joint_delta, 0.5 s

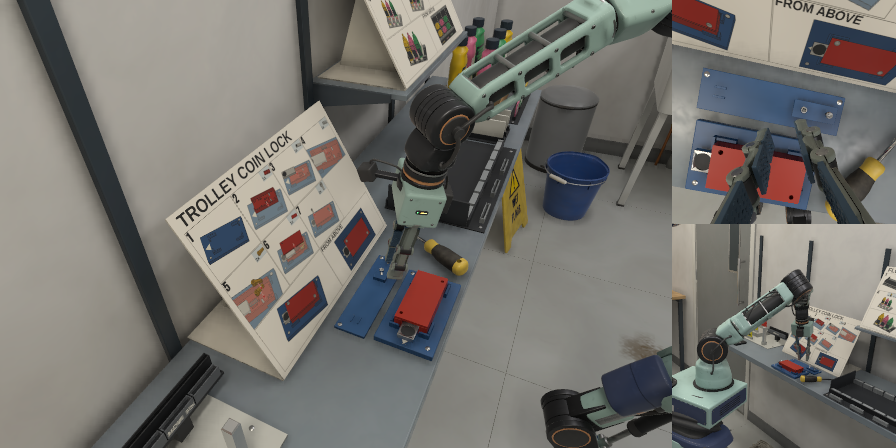R joints 56 49 65 100 122 -57 21, 569 -124 77, 17 -6 -98, 12 -99 8, 28. Torso joints 305. Camera 585 472 615, 11 -78 -61, -99 -12 -3

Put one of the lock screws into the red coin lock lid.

R455604498327521362233491
